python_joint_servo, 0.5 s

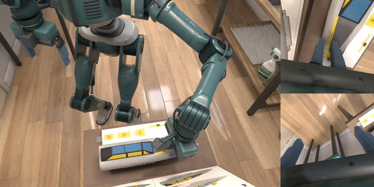R joints 106 14 -79 103 -72 100 -88, 352 11 282, 0 0 -100, 0 100 0, 110. L joints 40 64 -29 89 -104 98 -45, 461 438 97, 6 -12 -99, -84 -54 2, 15. Torso joints 348. Base. Camera 716 417 743, -55 -17 -82, -29 96 -1
right.servo_j([1.845, 0.241, -1.382, 1.791, -1.251, 1.752, -1.536])
right.gripper.move(0.110)
left.servo_j([0.695, 1.113, -0.498, 1.549, -1.821, 1.715, -0.777])
left.gripper.move(0.015)
torso.move(0.348)
base.move(0.000, 0.000, 0.000)

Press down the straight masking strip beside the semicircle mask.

right.servo_j([1.844, 0.239, -1.383, 1.788, -1.251, 1.752, -1.537])
left.servo_j([0.703, 1.098, -0.508, 1.514, -1.835, 1.705, -0.800])
